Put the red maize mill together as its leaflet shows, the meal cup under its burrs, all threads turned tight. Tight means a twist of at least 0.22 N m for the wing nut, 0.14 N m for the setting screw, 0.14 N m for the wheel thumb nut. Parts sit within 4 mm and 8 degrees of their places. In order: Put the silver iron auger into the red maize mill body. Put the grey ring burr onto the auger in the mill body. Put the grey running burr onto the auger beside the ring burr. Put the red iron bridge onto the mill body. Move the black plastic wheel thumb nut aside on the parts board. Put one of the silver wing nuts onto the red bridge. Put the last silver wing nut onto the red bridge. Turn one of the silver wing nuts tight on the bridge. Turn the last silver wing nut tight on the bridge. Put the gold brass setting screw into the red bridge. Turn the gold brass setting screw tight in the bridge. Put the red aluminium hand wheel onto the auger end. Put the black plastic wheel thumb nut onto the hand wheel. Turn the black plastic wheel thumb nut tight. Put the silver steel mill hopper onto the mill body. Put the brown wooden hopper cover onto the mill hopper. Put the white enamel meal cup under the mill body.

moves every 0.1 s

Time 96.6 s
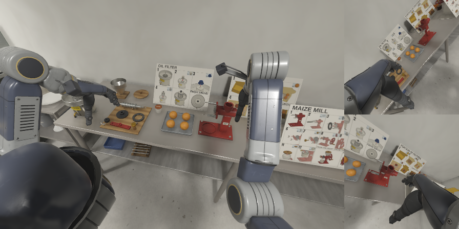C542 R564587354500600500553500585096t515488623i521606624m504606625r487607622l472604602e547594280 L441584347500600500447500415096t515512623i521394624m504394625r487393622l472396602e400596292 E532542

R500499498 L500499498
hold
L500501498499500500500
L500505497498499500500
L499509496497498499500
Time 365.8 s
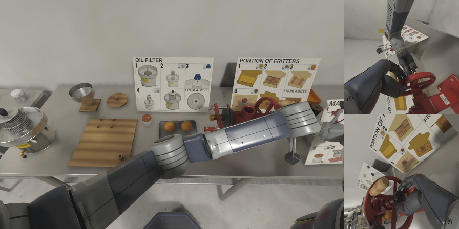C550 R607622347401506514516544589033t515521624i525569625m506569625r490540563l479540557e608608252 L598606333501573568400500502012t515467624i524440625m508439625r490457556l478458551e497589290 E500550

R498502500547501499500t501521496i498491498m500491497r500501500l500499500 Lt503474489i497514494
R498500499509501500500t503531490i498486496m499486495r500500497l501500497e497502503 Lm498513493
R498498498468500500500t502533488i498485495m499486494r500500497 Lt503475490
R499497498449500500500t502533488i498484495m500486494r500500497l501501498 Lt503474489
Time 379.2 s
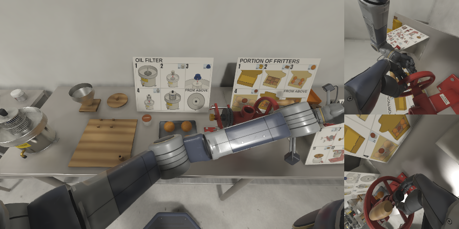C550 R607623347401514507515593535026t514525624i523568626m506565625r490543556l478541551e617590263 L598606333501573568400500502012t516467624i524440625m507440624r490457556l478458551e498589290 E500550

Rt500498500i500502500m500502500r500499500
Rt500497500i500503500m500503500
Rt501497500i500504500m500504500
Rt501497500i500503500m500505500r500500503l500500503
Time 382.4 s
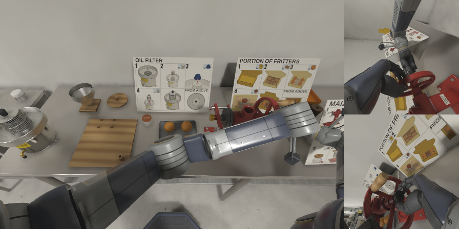C550 R607623347401505515516537591029t511523624i525567625m507566625r490540558l478540553e607610252 L598606332501573568400500502012t516467624i524440625m507440624r490457556l478458551e498589290 E500550

Rt499498500i500503500m500503500
Rt500497500i500504500m500504500
Rt502497500i500503500m500504500r500500502l501500502
Rt503499500i499502500m500503500l501499503
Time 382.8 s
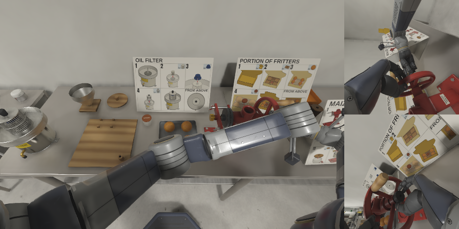C550 R607623347401505516516537592036t512520624i525571625m507571625r490540560l479539555e607610251 L598606332501573568400500502012t516467624i524440625m507440624r490457556l478458551e498589290 E500550

R499499498504500500500r500501504
R498500499523500500500t502501500r500500504l500499502
R498500499540500499500r500501503l500500502
R498501499530500499500t501501500r500500502
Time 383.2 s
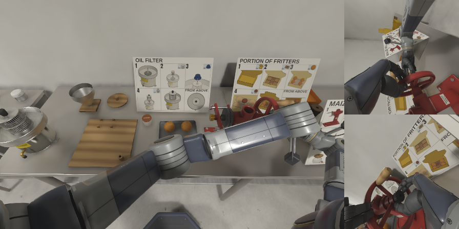C550 R607623347401500517517501599036t514521624i524572625m507572625r491540564l479539558e603613255 L598606332501573568400500502012t516467624i524440625m507440624r490457556l478458551e498589290 E500550

R498500499512500500500r500500502l500500502
hold
R499498498t500505500i500496500m500496500l500500501
Rt500512500i500488500m500488500
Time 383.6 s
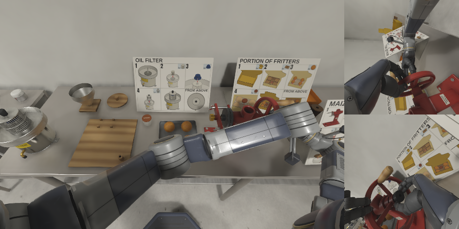C550 R607623347401499516516496599032t514522625i524569625m507570625r491540566l479538559e602614257 L598606332501573568400500502012t516467624i524440625m507440624r490457556l478458551e498589290 E500550

Rt501508498i500497499m499498499
Rt502518495i499495498m499496498r499500497l501501498
Rt504530489i498489496m499491495
Rt504531488i498487496m500489495r500500497l501501497
